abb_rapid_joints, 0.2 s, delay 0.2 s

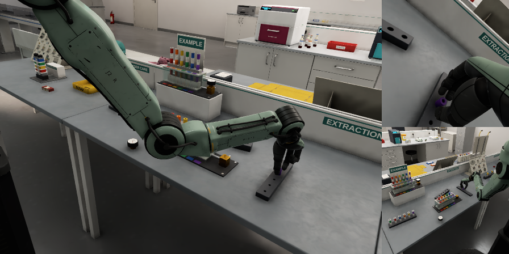R joints 30 27 74 25 -73 -43, 680 -238 50, 0 0 -100, 98 20 0, 23, tips 19 35 149, 31 78 150, 8 78 150, -13 48 80. Torso joints 705. Base. Camera -93 -591 587, 61 65 -45, 75 -66 5
MoveAbsJ [30.2,26.9,73.7,24.7,-72.8,-43.4], vmax, fine, tool0;
g_MoveTo 23.3;
Set_thumb [19.3,35.2,148.8];
Set_index [31.1,77.6,149.6];
Set_middle [8.3,77.6,149.6];
Set_ring [-13.3,48.4,79.5];
Set_torso [704.9];
Set_base [0.0,0.0,0.0];

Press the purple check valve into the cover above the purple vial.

MoveAbsJ [30.2,26.8,72.6,24.9,-71.6,-44.0], vmax, fine, tool0;
g_MoveTo 8.2;
Set_thumb [19.4,43.8,148.8];
Set_index [31.1,70.7,149.7];
Set_middle [8.3,68.8,149.6];
Set_ring [-13.3,48.3,79.6];
